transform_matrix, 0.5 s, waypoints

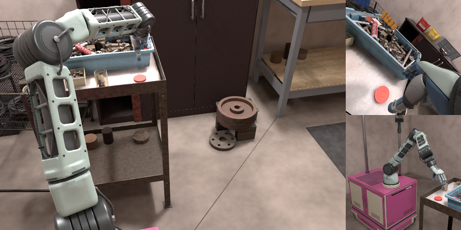R 974 -281 128, 1 0 -100, 100 0 1, 71, tips 13 -2 104, 18 81 105, 3 81 105, -10 82 102, -24 82 89. Camera -256 -209 750, 78 -13 -61, -18 -98 -2
matrix: 0.000 1.000 0.008 0.974 1.000 0.000 0.002 -0.281 0.002 0.008 -1.000 0.128; gripper: 0.071; thumb: 0.013 -0.002 0.104; index: 0.018 0.081 0.105; middle: 0.003 0.081 0.105; ring: -0.010 0.082 0.102; little: -0.024 0.082 0.089

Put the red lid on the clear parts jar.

matrix: 0.000 1.000 0.011 0.982 1.000 0.000 0.002 -0.279 0.002 0.011 -1.000 0.080
